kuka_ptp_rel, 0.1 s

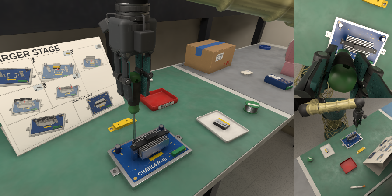R joints 125 21 85 87 -58 -99 -128, 696 44 247, 0 0 -100, 25 -97 0, 31. Torso joints 470. Base. Camera 341 162 440, 79 -34 -51, -38 -92 3

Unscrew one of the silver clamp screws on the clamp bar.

PTP_REL {A1 1.70, A2 -0.21, A3 -2.41, A4 0.07, A5 1.61, A6 1.35, A7 11.12}
GRIP(0.0)
